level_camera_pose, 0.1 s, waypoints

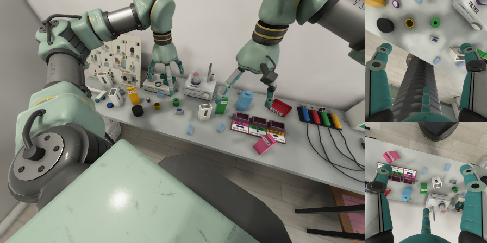R 180 278 313, 0 100 0, -82 0 58, 142, tips 0 -82 147, 71 41 147, -71 41 147. L -63 353 478, 2 100 -2, 72 0 70, 142, tips 0 82 147, 71 -41 147, -71 -41 147. Base. Camera 604, 0 81 59, 100 0 0
R545569328500600500418500558142t500500500i500500500m500500500 L484588370502600498572500570142t500500500i500500500m500500500 B500500500

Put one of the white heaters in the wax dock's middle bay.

L484586371501600499570500571142
